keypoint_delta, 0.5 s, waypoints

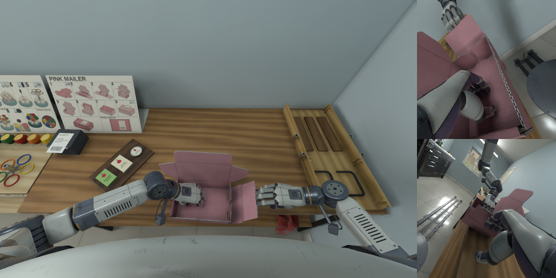R 218 663 168, -50 87 3, -87 -50 6, 61, tips 15 9 124, 21 84 126, 4 85 125, -12 85 121, -27 87 109. L -67 729 189, -1 100 0, -100 -1 -7, 30, tips 15 -24 124, 21 -70 126, 4 -69 125, -12 -69 121, -28 -71 110. Base. Head 0 54. Camera 1527, 0 81 58, 100 0 0

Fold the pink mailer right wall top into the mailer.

R419465507503503499496498500t500500500i500499500m500500500r500500500l500500500 L499512500489498499498501500t500500500i500494501m500500500r500501500l500500500 B500500500 E499500
